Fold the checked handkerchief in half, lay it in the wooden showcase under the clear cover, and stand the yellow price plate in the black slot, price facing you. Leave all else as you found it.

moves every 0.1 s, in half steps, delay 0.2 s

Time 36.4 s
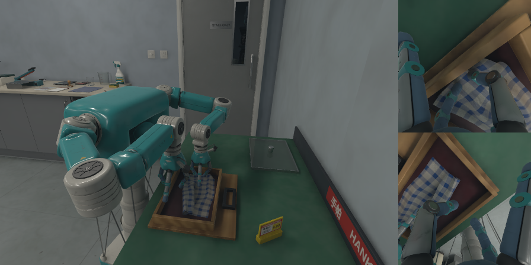C523 R479615405500600500402500518032t500477623i596500608m500522623r404500609e447569340 L504643462500600500600500493018t500516623i592500612m500485623r406500610e532583528

L498424501t500498499m500502499
L498414501
L498410501
L498422501
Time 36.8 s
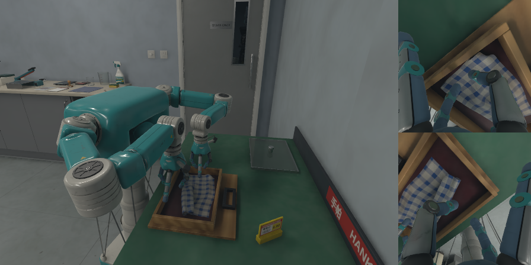C523 R479615405500600500402500518032t500477623i596500608m500522623r404500609e447569340 L504630462500600500600500494021t500517623i592500612m500483624r406500610e533577529

L498444501m500501500
L498470501
L500490500
L500496500
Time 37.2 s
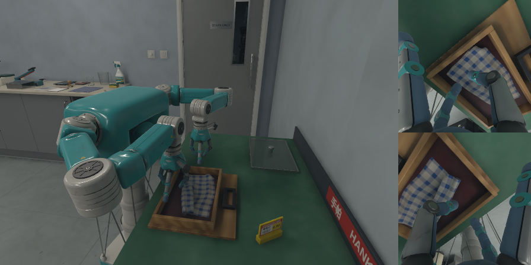C523 R479615405500600500402500518032t500477623i596500608m500522623r404500609e447569340 L504616462500600500600500494019t500516623i592500612m500484623r406500610e533567529

hold
R502502499t500505500m500495500
R513518500
R523536501t500505500
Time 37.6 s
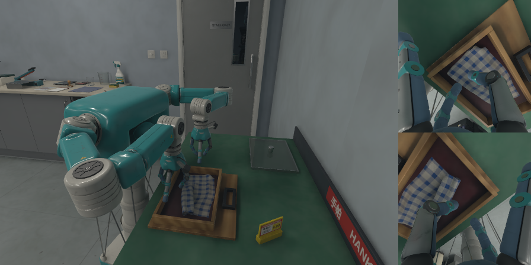C523 R479615405500600500402500518032t500477623i596500608m500522623r404500609e447569340 L504615462500600500600500494019t500516623i592500612m500484623r406500610e533567529

R532550500t500505500m500495500
R535558499t500505500m500495500
R534562499t500504498m500495498
R529562499t500512494i498500502m500483491r503500503
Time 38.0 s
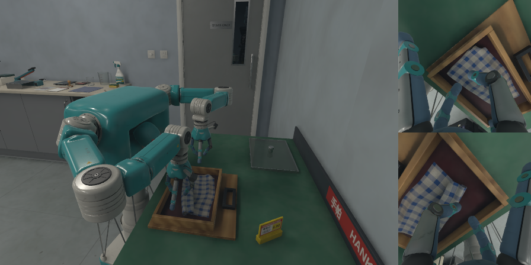C523 R485625405499600500402499518019t500484623i596500608m500517623r404500609e449574342 L504615462500600500600500494019t500516623i592500612m500484623r406500610e533567529

R517556501t500505498i499500500m500493497r500500501
R506546500t500509496i498500502m500487493r504500503
R500532500t500511493i496500504m500485490r505500504
R498520501t500494503i503500497m500508505r497500498
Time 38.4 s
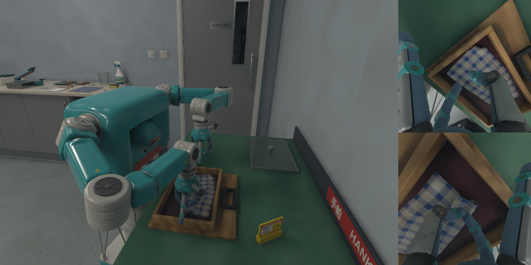C523 R490637404499600500402499518000t500493620i595500610m500506618r405500609e450582344 L504615462500600500600500494019t500516623i592500612m500484623r406500610e533567529

R498516501i503500497
R498512501
Rr497500497
Rr497500497
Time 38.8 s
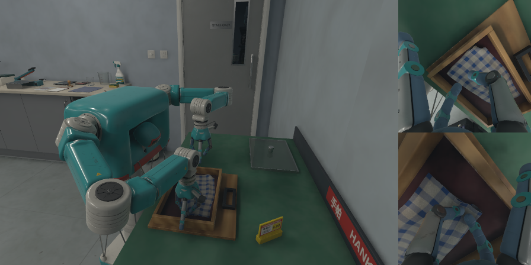C523 R490643404500600500402500518007t500489622i595500610m500510622r406500611e450585345 L504615462500600500600500494019t500516623i592500612m500484623r406500610e533567529

Rt500497502
hold
R498500501
R490500501t500496502
R482500502
R477502501500500500500
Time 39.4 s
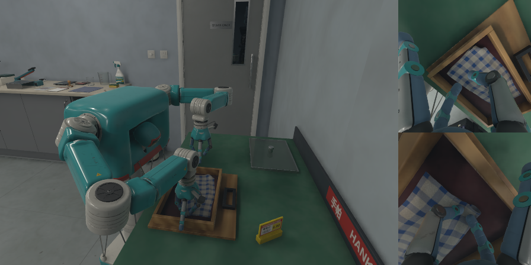C523 R490644404500600500402500518010t500489622i596500609m500512623r406500610e450586345 L504615462500600500600500494019t500516623i592500612m500484623r406500610e533567529

R475502502
R475502500
R475502500
R475502502
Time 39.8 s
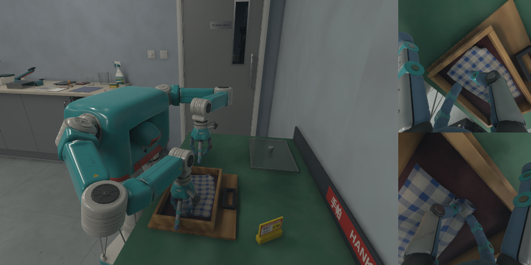C523 R486643405501600500402501518014t500485624i596500609m500513623r406500610e448586343 L504615462500600500600500494019t500516623i592500612m500484623r406500610e533567529

R475502502t500501500
R475502502t500502499
R477498501
R485484501t500503499
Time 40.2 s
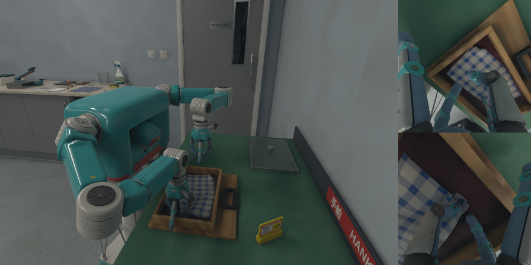C523 R481644405501600500402501518015t500484624i596500609m500513623r406500610e446586342 L504615462500600500600500494019t500516623i592500612m500484623r406500610e533567529

R494464500
R498442501t500501500e507460496
R498424501
R498412501
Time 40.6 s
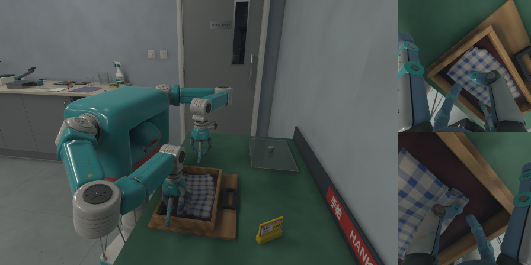C523 R479639405500600500402500518012t500487623i596500609m500513623r406500610e445584341 L504615462500600500600500494019t500516623i592500612m500484623r406500610e533567529

R498412501
R498424501
R498442501
R498468501
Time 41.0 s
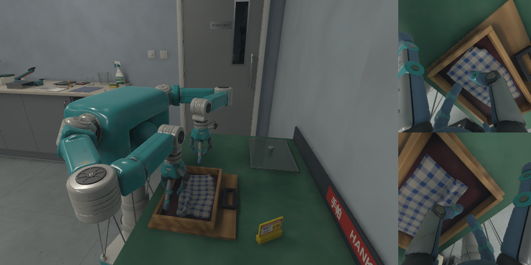C523 R479621405500600500402500518012t500487623i596500609m500513623r406500610e447573340 L504615462500600500600500494019t500516623i592500612m500484623r406500610e533567529

R500488500
hold
hold
Lt500501500m500499500
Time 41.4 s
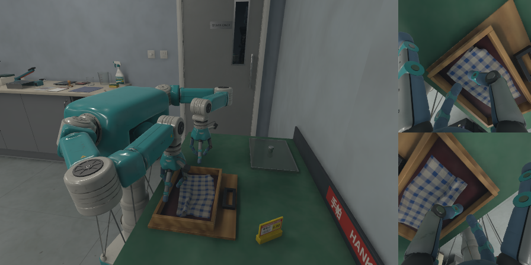C523 R479615405500600500402500518012t500487623i596500609m500513623r406500610e447568341 L504615462500600500600500494019t500516623i592500612m500484623r406500610e533567529

Lt500509503i500500499m500490503r501500500
Lt500528505i493500505m500471505r509500506
Lt500543503i485500509m500454502r517500510
Lt500548496i484500508m500453497r518500509
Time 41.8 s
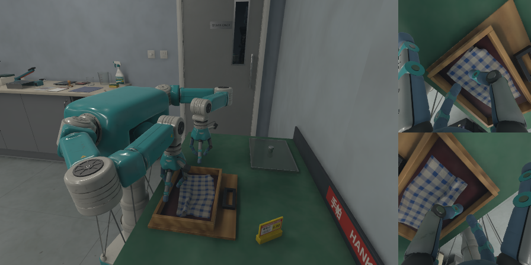C523 R479615405500600500402500518012t500487623i596500609m500513623r406500610e447568341 L504615462500600500600500494028t500521625i591500613m500480625r407500612e533567529

Lt500532495i489500505m500467495
hold
R498498501 Lr501500500
Lt500501499m500497499
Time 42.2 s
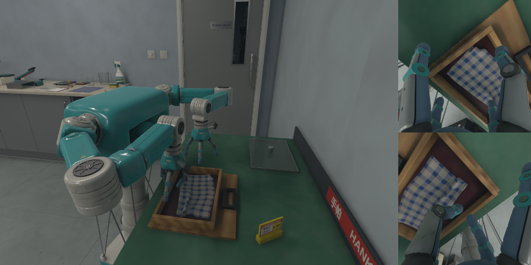C523 R479615405500600500402500518012t500487623i596500609m500513623r406500610e447568341 L504615462500600500600500494126t500570624i573500623m500432625r428500623e533567529

R496498495 L503498503t500495499i495500499m500504499r506500500
R494494475 L519498513t500488499i488500499m500511499r512500500
R488490451 L538498525t500488500i489500500r512500500
R482488428 L559498537t500490500i489500500m500511500r511500500
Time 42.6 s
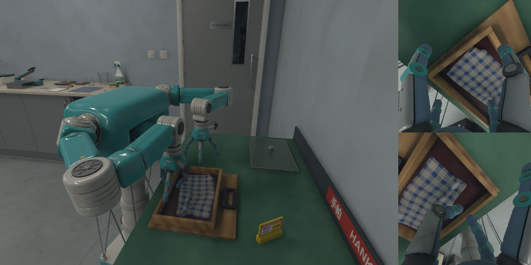C523 R479615404500600500402500518012t500487623i596500609m500513623r406500610e447568340 L505615463500600500600500494126t500569623i569500624m500431624r431500624e533567529

R481486410 L572498546t500493500i488500500m500512500r511500500
R480484401 L577498548500502500500t500495500i489500500m500512500r511500500
R479482398 L580498551t500495500i489500500m500512500r511500500
R476482396 L583498553t500495500i490500500m500510500r510500500
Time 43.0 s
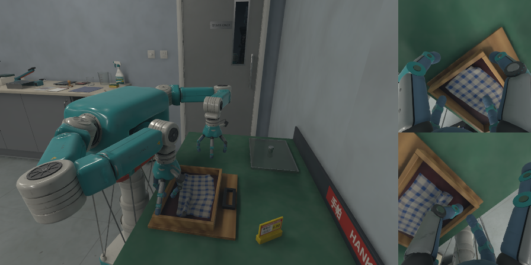C523 R476613387500600500402500518012t500487623i596500609m500513623r406500610e431565333 L519616471500600500600500494098t500556623i554500623m500445623r446500623e533567541

R477484398 L583498553t500493500i495500500m500505500r505500500
R480486401 L585498552499502498500t500492500i496500500m500504500r504500500
R480486408 L585500552t500498500i499500500m500501500r501500500
R483486423 L585498554t500495500i486500498m500514498r514500498
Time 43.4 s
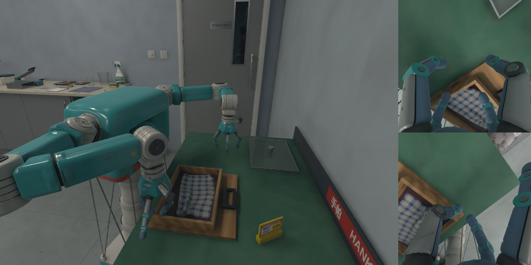C523 R472610367500600500402500518012t500487623i596500609m500513623r406500610e410559329 L535616482499600500600501493083t500551623i545500623m500455623r455500623e531566554

R486490444 L585498552t500498500i498500500m500501500r501500500
R492494471 L583498553t500492499i491500499m500509499r509500499
L585498552t500498500i505500501m500495501r495500501
L585498552499502498500t500499500r496500500
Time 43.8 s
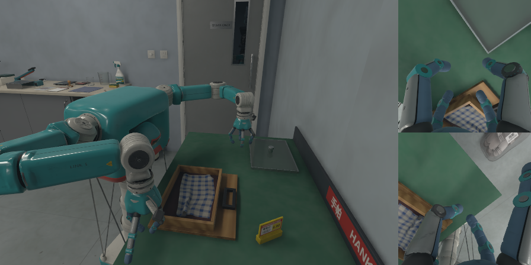C523 R468608349501600500402500518012t500487623i596500609m500513623r406500610e398555329 L557616495500600500600500492070t500545623i538500623m500462623r462500623e529566561

L585498552
L585496552i503500500m500497500
L585496552
L585496552
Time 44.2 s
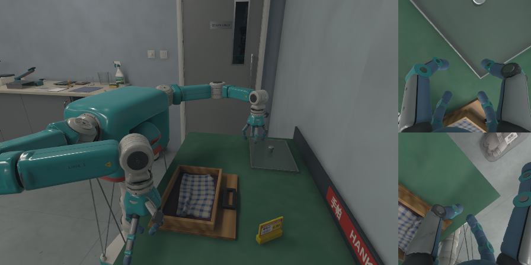C523 R468608349500600500402500518012t500487623i596500609m500513623r406500610e398555329 L573616505500600500600500492071t500543623i541500624m500459623r459500623e529566562

L582502549501502497500
L570520544
L551538534
L527548518
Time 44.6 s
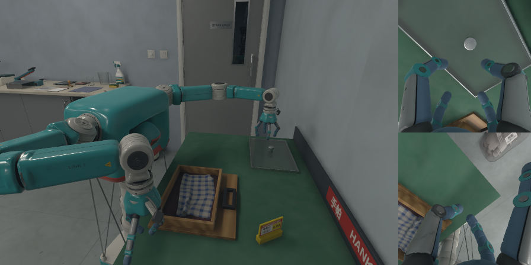C523 R468608349501600500402500518012t500487623i596500609m500513623r406500610e398555329 L594618517500600500600500491072t500543623i543500623m500457623r458500623e531567555

L508544506
L500524500
L498506501
hold
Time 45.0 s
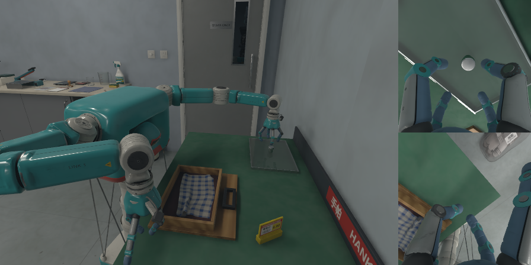C523 R468608349500600500402500518012t500487623i596500609m500513623r406500610e398555329 L599627521500600500600500491072t500543623i543500623m500457623r458500623e532571549

hold
hold
L501498502t500499500i499500500m500501500r501500500
L512510504t500495500i495500500m500505500r505500500
